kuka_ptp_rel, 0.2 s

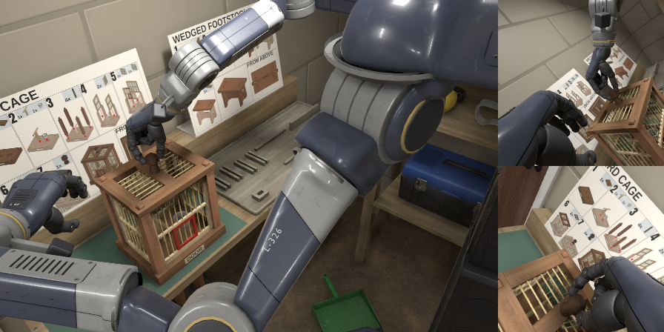R joints -7 88 -102 69 54 -63 74, 550 147 267, 5 0 -100, 96 27 5, 3, tips 2 34 124, 29 60 125, 7 45 70, -10 42 62, -22 41 56. L joints 67 56 -53 58 114 -90 -82, 518 356 308, 26 -51 -82, -36 73 -57, 34, tips 15 -22 124, 21 -71 126, 4 -71 126, -13 -72 122, -28 -74 109. Torso joints 755. Base. Camera -2 604 751, 44 -66 -61, -85 -52 -5

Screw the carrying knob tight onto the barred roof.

R: GRIP(0.0)
R: SET_thumb({thumb_x 2.8, thumb_y -1.6, thumb_z -0.7})
R: SET_index({index_x -2.9, index_y 1.3, index_z -0.5})
L: GRIP(34.9)
